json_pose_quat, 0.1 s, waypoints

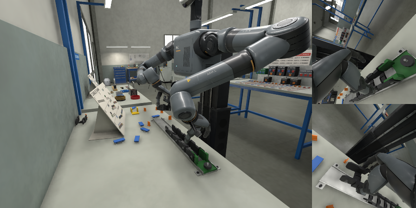R 229 -56 128, 15 15 -98, -99 9 -14, 33, tips 15 13 124, 27 80 125, 6 45 63, -13 42 57. L 237 328 93, -3 -42 -91, 98 15 -10, 54, tips 17 1 123, 28 -94 125, 6 -44 75, -13 -40 66. Base. Camera 580 837 410, -30 -91 -27, -95 32 -3
{"right": {"position": [0.229, -0.056, 0.128], "rotation": [0.107, -0.673, 0.732, 0.006], "gripper": 0.033, "thumb": [0.015, 0.013, 0.124], "index": [0.027, 0.080, 0.125], "middle": [0.006, 0.045, 0.063], "ring": [-0.013, 0.042, 0.057]}, "left": {"position": [0.237, 0.328, 0.093], "rotation": [0.128, 0.626, 0.749, -0.176], "gripper": 0.054, "thumb": [0.017, 0.001, 0.123], "index": [0.028, -0.094, 0.125], "middle": [0.006, -0.044, 0.075], "ring": [-0.013, -0.040, 0.066]}, "base": [0.000, 0.000, 0.000]}

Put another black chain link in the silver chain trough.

{"right": {"position": [0.240, 0.046, 0.096], "rotation": [0.070, -0.644, 0.760, -0.054], "gripper": 0.019, "thumb": [0.020, 0.040, 0.118], "index": [0.025, 0.053, 0.119], "ring": [-0.013, 0.041, 0.057]}, "left": {"position": [0.237, 0.328, 0.092], "rotation": [0.126, 0.626, 0.749, -0.178], "index": [0.027, -0.094, 0.125], "ring": [-0.013, -0.040, 0.067]}}
